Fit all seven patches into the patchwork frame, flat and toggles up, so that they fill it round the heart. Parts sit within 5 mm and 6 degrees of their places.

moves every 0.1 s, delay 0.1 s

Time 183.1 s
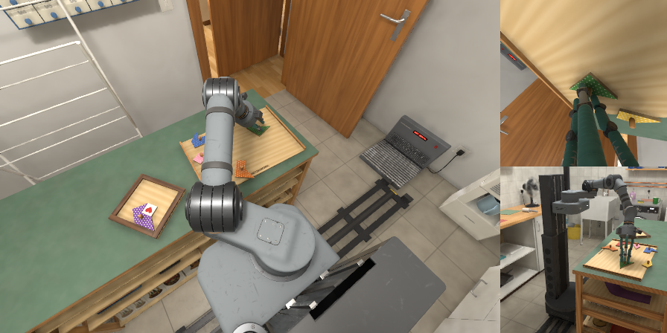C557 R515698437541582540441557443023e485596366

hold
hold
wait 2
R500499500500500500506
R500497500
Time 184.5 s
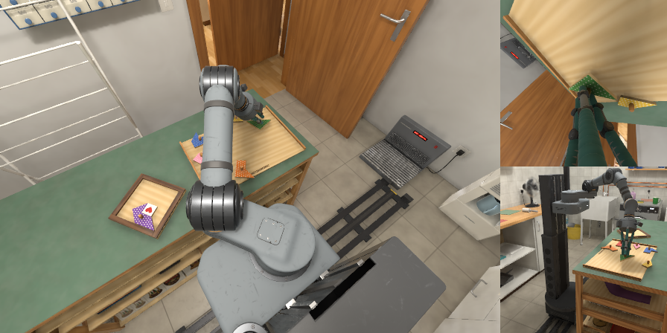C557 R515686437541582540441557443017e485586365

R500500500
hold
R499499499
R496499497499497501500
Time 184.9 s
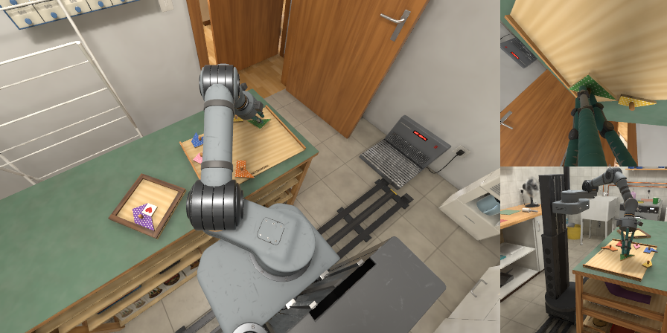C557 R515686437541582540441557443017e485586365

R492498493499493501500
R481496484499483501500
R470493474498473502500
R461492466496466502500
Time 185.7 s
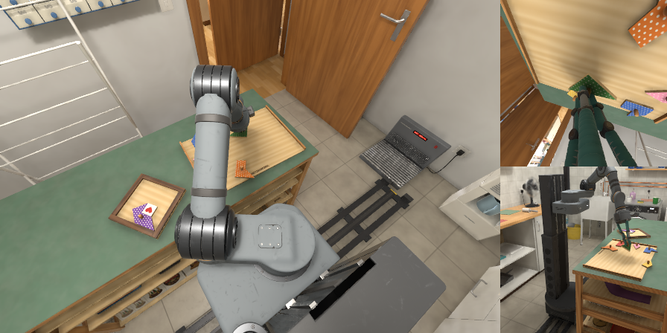C557 R488681415500587549500549413017e486571342

R456496463496461500500e502483491
R456498463496461500500e500485496
R455498465497461499500
R455499464498461499500
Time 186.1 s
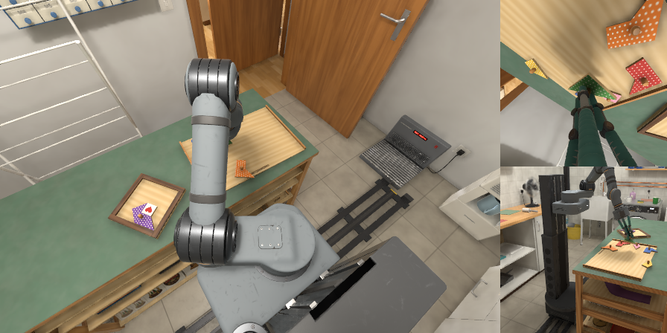C557 R469679398476589538549545426017e485565338

R455499464499461500500
R455500464499461501500
R455502464499461501500
R455503464500460501500
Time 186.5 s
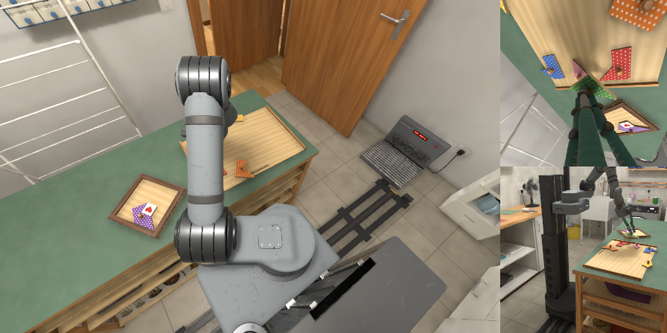C557 R450679382459590518582544464017e481564337

R454503465500460502500
R454504465499461503500
R454505465499462503500
R454506464499461504500
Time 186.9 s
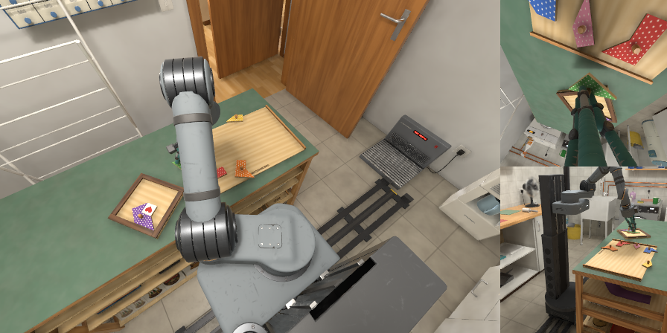C557 R430681367454588491587547515017e471568340

R454506464499461504500
R454507464498462504500
R454508464497463504500
R457508466497465504500
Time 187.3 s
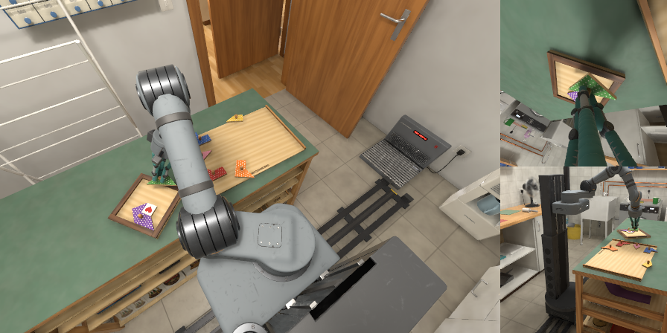C557 R411684351463586463563552558017e455576344

R463507470497469504500
R475507479498479503500
R486507489499490502500
R495511497499497501500
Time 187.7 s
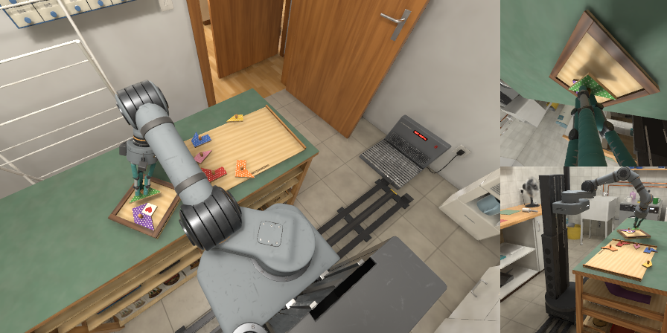C557 R400687342476583450539556574017e443585345

R499515500500499501500
R500514501
R500509500
R500504500
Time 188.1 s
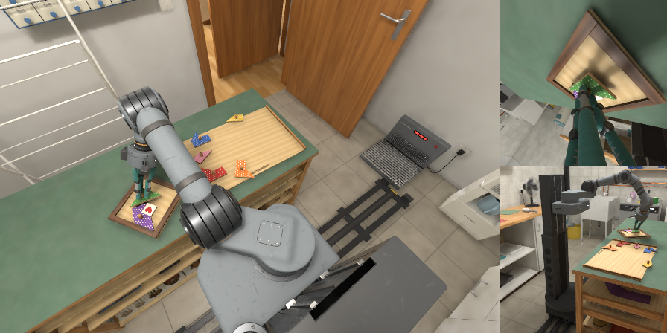C557 R399692341475583449537556574017e442589346

hold
hold
hold
R500501501499500499500
R499503502498500499500
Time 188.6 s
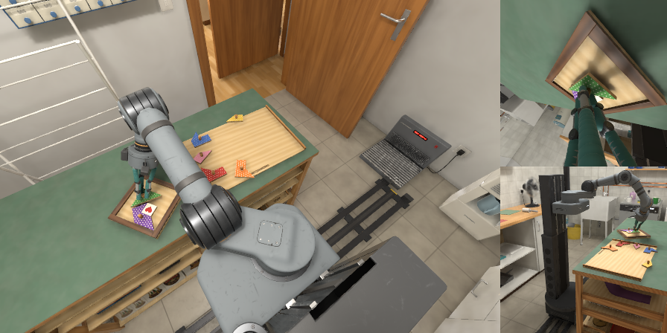C557 R399693342475583450537556574017e442590346

R499504502
R499504501
R500504500
R500505499
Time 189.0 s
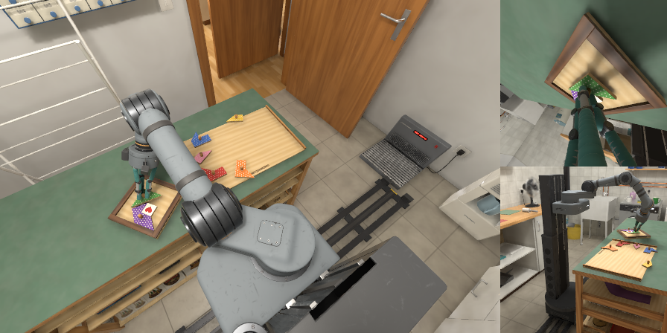C557 R399694342476582448538557573017e441593348

R501504499
R501503499
R501502499
R500502499
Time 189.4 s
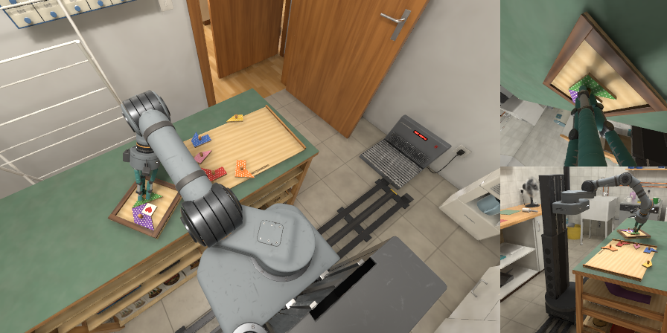C557 R399696342476582448538557573017e441593348

hold
hold
hold
R500501500500500500512
hold
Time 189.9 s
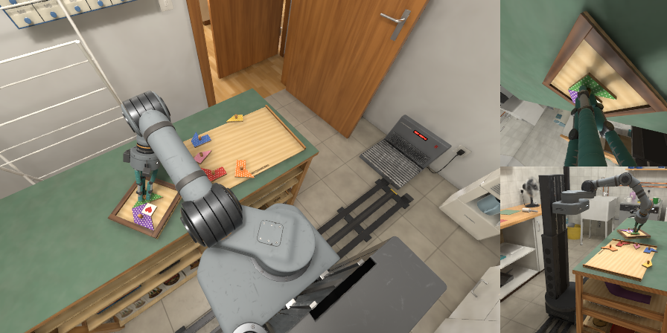C557 R399696342476582448538557573017e441593348

hold
hold
hold
hold
R500497500
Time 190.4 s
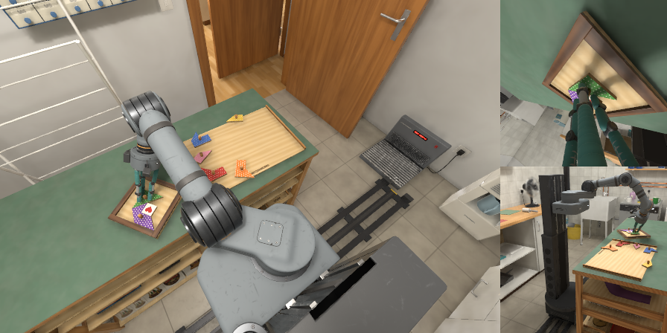C557 R399696342476582448538557573029e441594348

R500492500
R501486500
R502481501
R511482504500503500500
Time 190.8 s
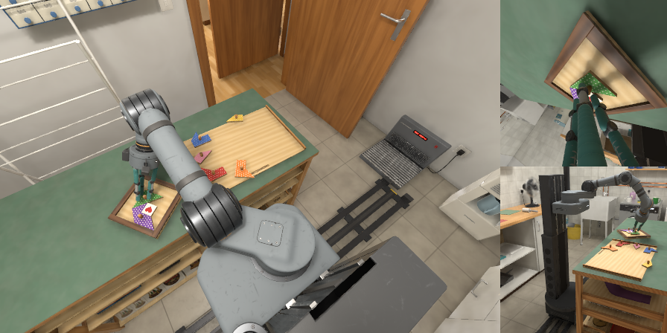C557 R399692342476582449538557573029e442589347

R525487510501508499500
R541491515501513499500
R553492520502517499500e541476503
R559492523502518499500
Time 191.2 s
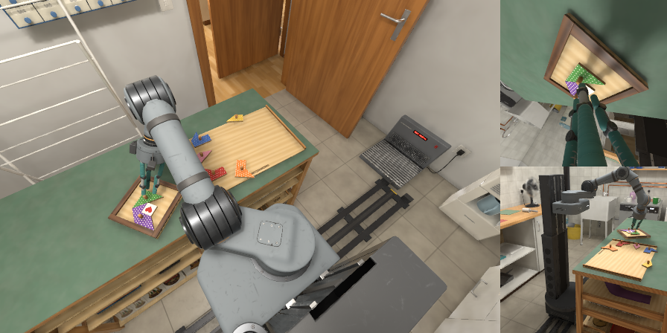C557 R412687347469583454549555568029e455579348

R560493523501518499500
R561496523501519499500
R561498524501519498500
R562499523501519498500
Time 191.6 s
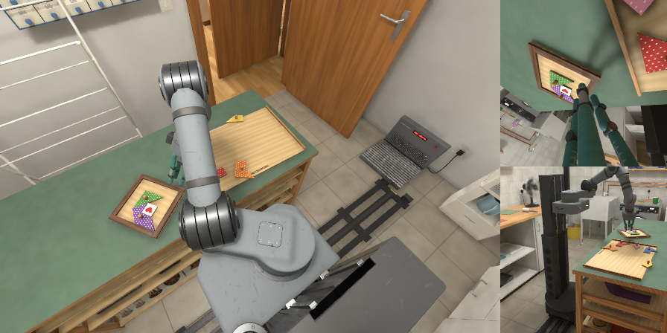C557 R438685356457584467566554552029e477572350

R562501523500519498500
R561503524500519499500
R561505524500519499500
R560507523501518499500
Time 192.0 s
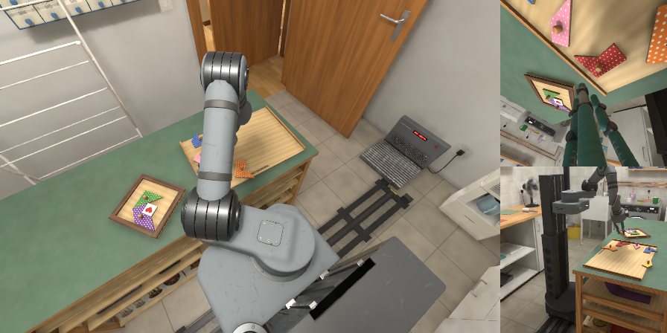C557 R464685367451585482579552531029e498571353

R559508521501518499500
R552508519500516500500
R541507516500513500500
R525506510500508499500e517506497
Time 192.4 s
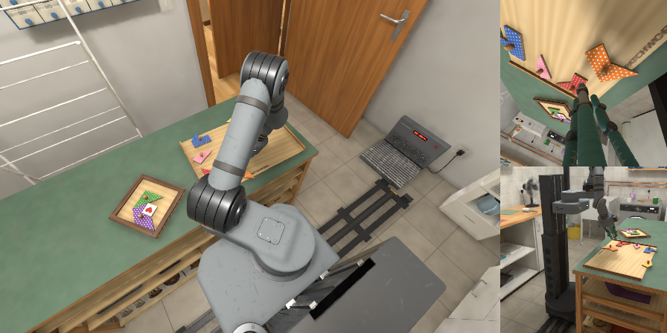C557 R488688375448585495584553511029e516574355

R511505504500504499500
R502504500
R500504501
R500503501
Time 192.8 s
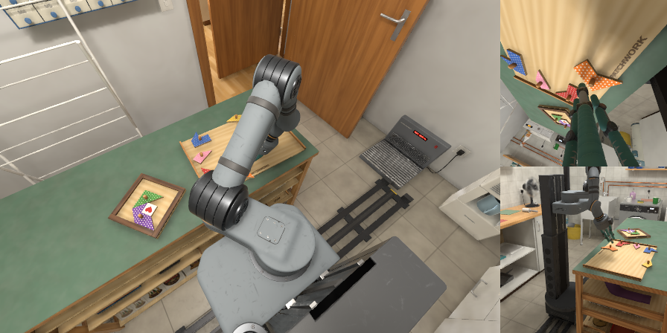C557 R493690377448585498585552506029e518576355

hold
hold
hold
hold
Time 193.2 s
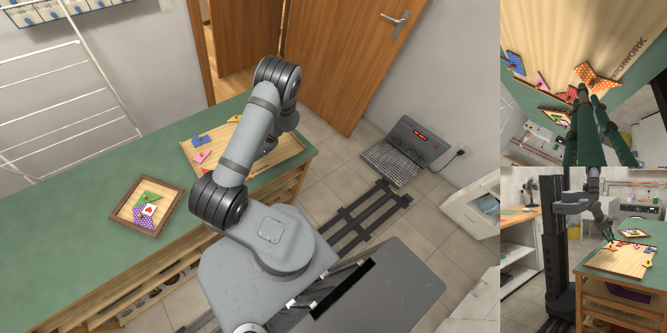C557 R493690377448585498585552506029e518576355

R501502500
R501505499499499500500
R501511500498499501500
R501516500
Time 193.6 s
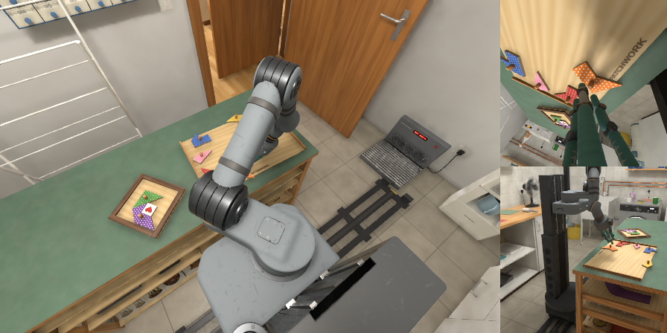C557 R493692377448585496585552507029e519578357

R501516500
R500511500500500500484
R500506499
R500503500
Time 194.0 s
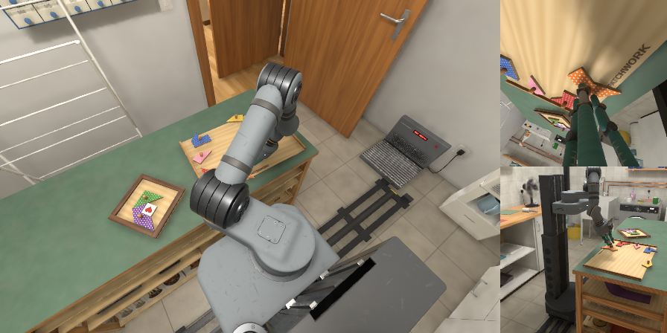C557 R493698377447585495584553506025e520583359

hold
hold
hold
hold
R500499500500500500506
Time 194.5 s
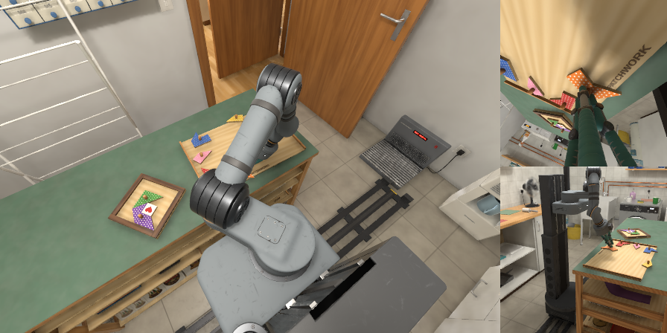C557 R493698377447585495585553506017e520583359

R500497500
R500491500
R500484500
R500478500
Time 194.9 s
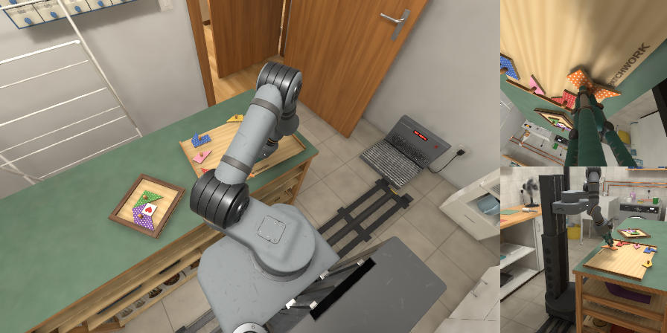C557 R493694377447585496585553506017e519579357

R499476500
R500480500
R500487500
R500494500
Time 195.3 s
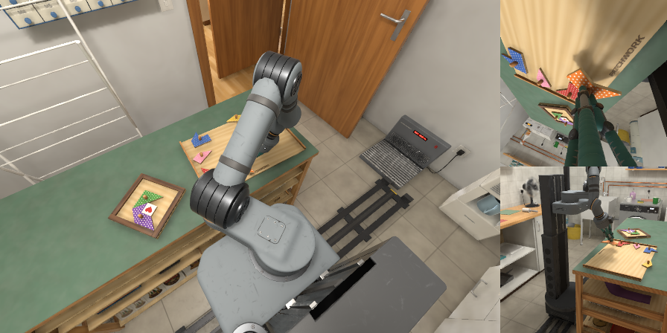C557 R493686377447585496585553506017e518573355

R500498500
hold
hold
R496500499500501500500
R490499496
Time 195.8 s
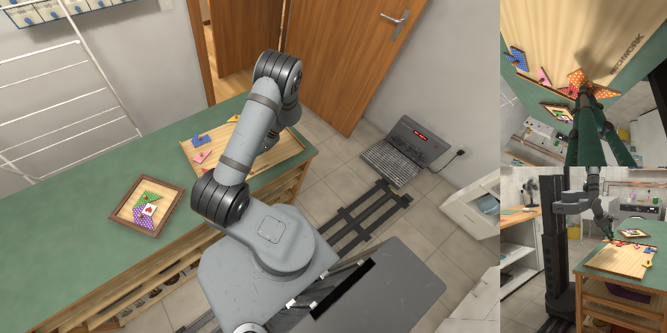C557 R492685377447585496585553505017e517572354

R475496490500502499500
R461494484500503499500
R449494478500504500500
R444494476500504500500
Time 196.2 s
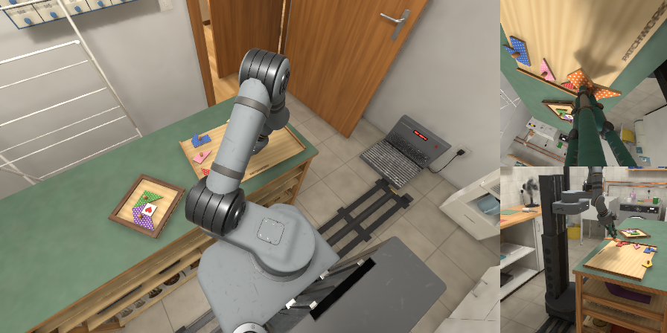C557 R477684371447585498585553502017e507568348

R443495476500504500500
R442496476500504501500
R441496476500505501500
R441497476500505500500
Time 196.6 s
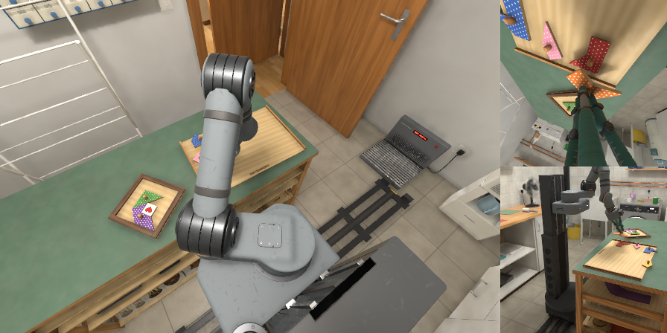C557 R452682360448585501585552496017e489565337

R441499476500505500500
R441500476500504501500
R441501476501504501500
R441502476501505500500
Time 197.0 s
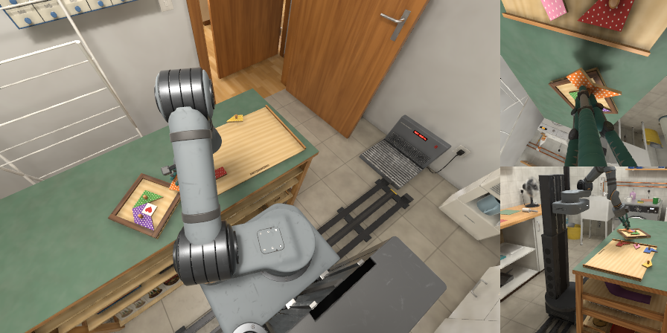C557 R427682350448585505585552490017e471565325

R441502476501505500500
R441504476501504501500
R441505476500504501500
R442505477500505501500
